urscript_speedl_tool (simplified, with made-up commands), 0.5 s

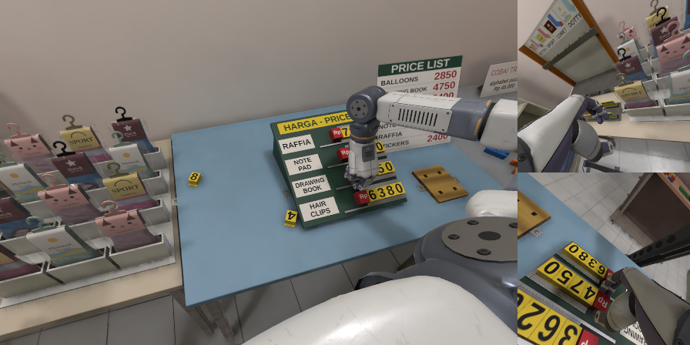R 274 560 476, -8 94 34, 27 35 -90, 28, tips 15 26 124, 23 69 125, 6 68 124, -10 42 56, -22 41 51. L -549 431 86, 0 100 0, 71 0 -70, 37, tips 15 -20 124, 24 -73 125, 6 -73 125, -10 -41 66, -21 -39 59. Base. Head -31 49. Camera 637, 0 76 65, 100 0 0

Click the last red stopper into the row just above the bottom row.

right: speedl(in_tool([0.000, 0.001, -0.017, 0.00, 0.00, 0.00]), a=5)
right: rq_move(216)
right: set_thumb([-0.005, -0.059, 0.024])
right: set_index([0.003, 0.032, 0.009])
right: set_middle([0.001, 0.031, 0.013])
right: set_ring([0.000, 0.000, 0.000])
right: set_little([0.000, 0.000, 0.000])
left: speedl(in_tool([0.000, 0.000, 0.000, 0.00, 0.00, 0.00]), a=5)
left: rq_move(155)
left: set_thumb([0.000, 0.000, 0.000])
left: set_index([0.000, 0.000, 0.000])
left: set_middle([0.000, 0.000, 0.000])
left: set_ring([0.000, 0.000, 0.000])
left: set_little([0.000, 0.000, 0.000])
set_base([0.000, 0.000, 0.002])
set_head([0.00, 0.00])
